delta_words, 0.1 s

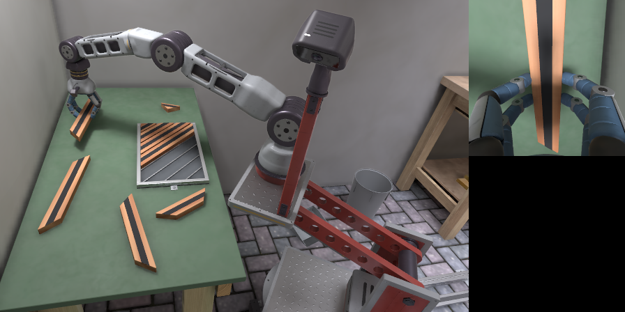R -505 698 1148, 0 100 0, -100 0 -7, 39, tips 18 -28 146, 18 27 146, -18 27 146, -18 -28 146. Base. Camera 767, 6 59 80, 99 -11 0

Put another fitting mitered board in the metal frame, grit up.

R right 23 up 19 near 21 close 15t500522492i500468487m500468487r500531488 B500500500
